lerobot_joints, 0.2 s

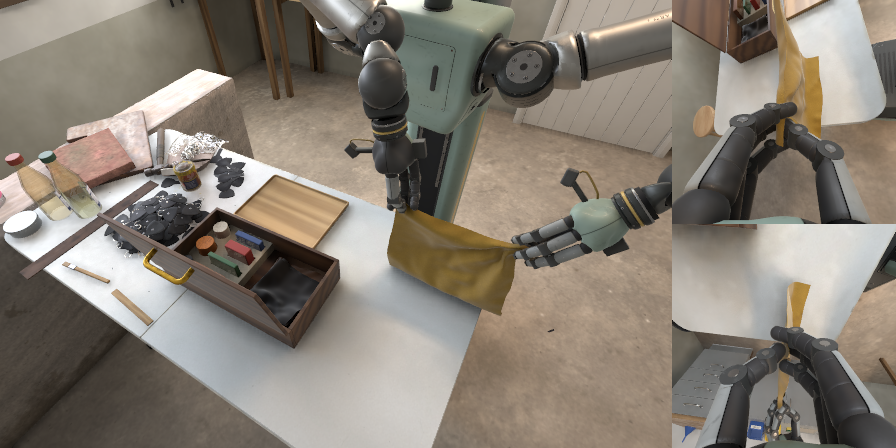R joints 134 -2 -110 98 -43 33 6, 430 177 228, 3 28 -96, -95 -30 -12, 0, tips 0 -7 145, 23 -5 144, 0 10 149, -23 -1 144. L joints 40 126 -51 125 -27 45 119, 385 408 214, 38 -59 -71, -89 -3 -45, 0, tips 0 3 145, 23 5 144, 0 -11 149, -23 5 144. Torso joints 585. Base. Camera 885 418 729, -49 -46 -74, -64 77 -4
{"right_j1.pos": 133.6, "right_j2.pos": -2.5, "right_j3.pos": -109.7, "right_j4.pos": 97.9, "right_j5.pos": -42.8, "right_j6.pos": 33.1, "right_j7.pos": 5.6, "right_grip.pos": 0, "right_thumb_x.pos": 0.0, "right_thumb_y.pos": -7.1, "right_thumb_z.pos": 145.0, "right_index_x.pos": 23.0, "right_index_y.pos": -5.0, "right_index_z.pos": 143.9, "right_middle_x.pos": 0.0, "right_middle_y.pos": 9.9, "right_middle_z.pos": 149.0, "right_ring_x.pos": -23.0, "right_ring_y.pos": -0.6, "right_ring_z.pos": 144.5, "left_j1.pos": 40.1, "left_j2.pos": 125.8, "left_j3.pos": -50.9, "left_j4.pos": 124.6, "left_j5.pos": -26.5, "left_j6.pos": 44.7, "left_j7.pos": 119.2, "left_grip.pos": 0, "left_thumb_x.pos": 0.0, "left_thumb_y.pos": 2.9, "left_thumb_z.pos": 144.8, "left_index_x.pos": 23.0, "left_index_y.pos": 4.7, "left_index_z.pos": 143.9, "left_middle_x.pos": 0.0, "left_middle_y.pos": -11.4, "left_middle_z.pos": 149.1, "left_ring_x.pos": -23.0, "left_ring_y.pos": 4.7, "left_ring_z.pos": 143.9, "t1.pos": 585.1, "forward.pos": 0.0, "left.pos": 0.0, "turn_left.pos": 0.0}

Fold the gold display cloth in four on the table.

{"right_j1.pos": 131.5, "right_j2.pos": -2.9, "right_j3.pos": -111.1, "right_j4.pos": 95.8, "right_j5.pos": -42.1, "right_j6.pos": 33.0, "right_j7.pos": 4.4, "right_grip.pos": 0, "right_thumb_x.pos": 0.0, "right_thumb_y.pos": 3.5, "right_thumb_z.pos": 139.9, "right_index_x.pos": 23.0, "right_index_y.pos": -5.0, "right_index_z.pos": 143.8, "right_middle_x.pos": 0.0, "right_middle_y.pos": -2.1, "right_middle_z.pos": 144.1, "right_ring_x.pos": -23.0, "right_ring_y.pos": -0.2, "right_ring_z.pos": 144.2, "left_j1.pos": 36.5, "left_j2.pos": 123.0, "left_j3.pos": -47.7, "left_j4.pos": 122.5, "left_j5.pos": -28.5, "left_j6.pos": 43.7, "left_j7.pos": 118.5, "left_grip.pos": 0, "left_thumb_x.pos": 0.0, "left_thumb_y.pos": -7.6, "left_thumb_z.pos": 138.9, "left_index_x.pos": 23.0, "left_index_y.pos": 5.0, "left_index_z.pos": 143.7, "left_middle_x.pos": 0.0, "left_middle_y.pos": 2.1, "left_middle_z.pos": 143.5, "left_ring_x.pos": -23.0, "left_ring_y.pos": 5.0, "left_ring_z.pos": 143.7, "t1.pos": 585.1, "forward.pos": 0.0, "left.pos": 0.0, "turn_left.pos": 0.0}
